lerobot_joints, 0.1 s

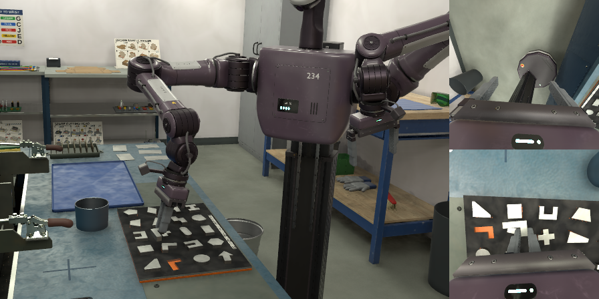R joints 92 48 -110 103 -73 -17 7, 492 -259 66, 18 -17 -97, -68 -74 0, 14. L joints 164 46 -141 141 -73 49 -153, 267 235 281, -25 8 -96, 64 -73 -23, 110. Torso joints 686. Base. Camera 1620 348 621, -90 -35 -26, -37 93 4
{"right_j1.pos": 91.6, "right_j2.pos": 48.1, "right_j3.pos": -109.6, "right_j4.pos": 103.0, "right_j5.pos": -73.4, "right_j6.pos": -17.4, "right_j7.pos": 7.1, "right_grip.pos": 13, "left_j1.pos": 164.1, "left_j2.pos": 46.5, "left_j3.pos": -141.4, "left_j4.pos": 141.2, "left_j5.pos": -72.6, "left_j6.pos": 49.2, "left_j7.pos": -153.4, "left_grip.pos": 100, "t1.pos": 686.2, "forward.pos": 0.0, "left.pos": 0.0, "turn_left.pos": 0.0}

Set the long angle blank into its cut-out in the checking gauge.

{"right_j1.pos": 91.3, "right_j2.pos": 37.8, "right_j3.pos": -109.3, "right_j4.pos": 94.7, "right_j5.pos": -73.8, "right_j6.pos": -14.8, "right_j7.pos": 10.2, "right_grip.pos": 0, "left_j1.pos": 164.2, "left_j2.pos": 46.6, "left_j3.pos": -141.4, "left_j4.pos": 141.2, "left_j5.pos": -72.7, "left_j6.pos": 49.2, "left_j7.pos": -153.5, "left_grip.pos": 100, "t1.pos": 685.8, "forward.pos": -0.1, "left.pos": -0.1, "turn_left.pos": 0.0}
